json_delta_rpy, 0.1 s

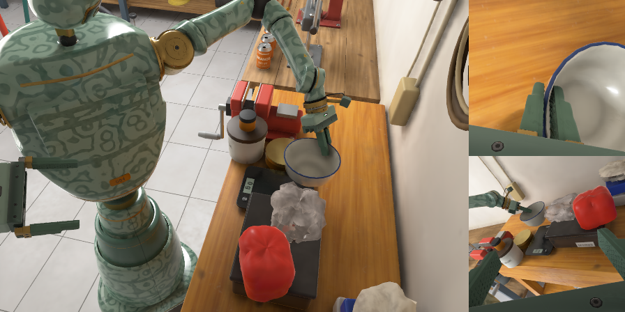R 384 -114 362, 23 94 -26, 91 -30 -28, 110. L 390 545 136, 57 -1 -82, 24 -95 17, 9. Camera 881 -84 878, -59 37 -72, 53 85 1

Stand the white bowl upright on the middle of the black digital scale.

{"left": {"position": {"x": -7.3, "y": -16.3, "z": -9.1}, "rotation": {"roll": 0.1, "pitch": 0.0, "yaw": 0.1}, "grip": 0.00}}
